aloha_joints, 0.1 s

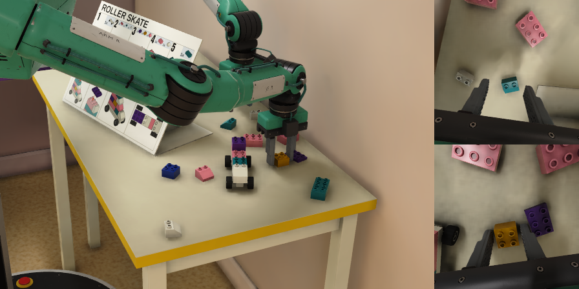R joints 62 -10 -84 49 62 -79 -62, 619 146 16, 1 1 -100, 85 53 1, 42. L joints 73 58 -100 108 -107 71 8, 507 317 73, -1 1 -100, -72 -70 0, 54. Torso joints 687. Base. Camera 585 -1294 799, -7 88 -47, 100 10 3
[1.269, 1.021, -1.743, 1.889, -1.868, 1.231, 0.133, 0.49, 1.079, -0.175, -1.474, 0.848, 1.075, -1.373, -1.079, 0.39, 0.687, 0.000, 0.000, 0.000]

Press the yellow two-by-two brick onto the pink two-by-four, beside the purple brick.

[1.269, 1.021, -1.743, 1.889, -1.868, 1.231, 0.133, 0.49, 1.079, -0.176, -1.474, 0.846, 1.075, -1.373, -1.078, 0.39, 0.687, 0.000, 0.000, 0.000]
